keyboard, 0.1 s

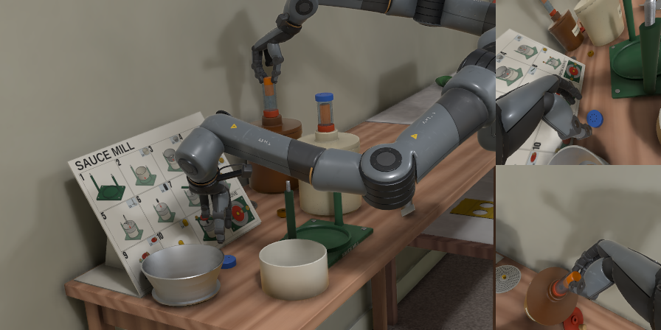R 19 362 1951, -5 100 -5, -79 0 62, 15, tips 17 27 124, 25 61 125, 6 57 124, -14 43 56. L -106 578 1461, 0 100 0, -5 0 -100, 57, tips 17 -10 124, 27 -83 125, 6 -84 124, -13 -40 67. Camera 660, -3 29 96, 100 9 0

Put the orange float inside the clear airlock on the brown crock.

R> d1 x15 thumb -1 -6 1 index 1 4 1 middle 0 2 0 L> f12 w1
